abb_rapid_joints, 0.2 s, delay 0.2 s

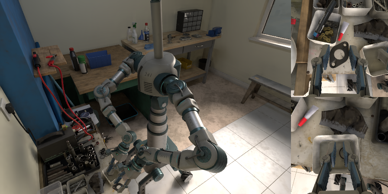R joints 78 -16 -119 82 -150 73 -72, 441 209 50, 66 16 -74, 25 -97 1, 14. L joints 74 76 -115 130 -3 -53 98, 432 329 86, 72 0 -69, 1 -100 0, 39. Torso joints 280. Base. Camera 512 778 924, -38 -73 -57, -88 47 -1
T_ROB_R: MoveAbsJ [77.7,-16.2,-118.6,81.6,-150.4,73.1,-71.9], vmax, fine, tool0;
T_ROB_R: g_MoveTo 14.0;
T_ROB_L: MoveAbsJ [73.7,75.6,-114.7,129.6,-2.8,-53.3,97.9], vmax, fine, tool0;
T_ROB_L: g_MoveTo 39.0;
Set_torso [279.6];
Set_base [0.0,0.0,0.0];

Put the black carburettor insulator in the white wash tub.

T_ROB_R: MoveAbsJ [85.7,-11.1,-111.1,92.8,-140.2,78.8,-74.9], vmax, fine, tool0;
T_ROB_L: MoveAbsJ [73.7,75.5,-114.7,129.6,-2.8,-53.4,97.9], vmax, fine, tool0;
T_ROB_L: g_MoveTo 29.7;
